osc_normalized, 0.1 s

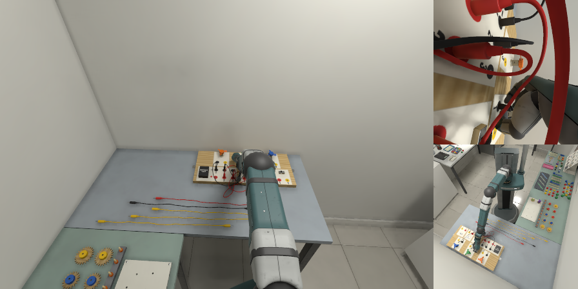R 767 -325 31, 26 -66 -71, 95 32 5, 6, tips 16 32 107, 19 62 108, 7 43 68. Base. Camera 19 141 873, 72 -29 -63, -37 -93 0

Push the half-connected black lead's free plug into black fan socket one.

[-0.003, 0.003, 0.008, 0.000, 0.000, 0.000, 0.23, 0.000, -0.013, -0.002, 0.000, 0.000, 0.000, 0.000, -0.004, 0.016, 0.000, 0.000, 0.000]
